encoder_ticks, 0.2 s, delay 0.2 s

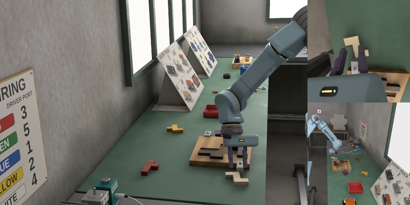R joints -67 53 -42 109 70 64 32, 431 389 59, -7 46 -89, 99 16 0, 30. Torso joints 528. Base. Camera 344 1582 638, 25 -92 -30, -97 -25 -5
1287,2649,1574,3292,2850,2772,2411,30,528,0,0,2048

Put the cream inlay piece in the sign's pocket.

1305,2684,1597,3285,2885,2764,2374,30,528,0,0,2048
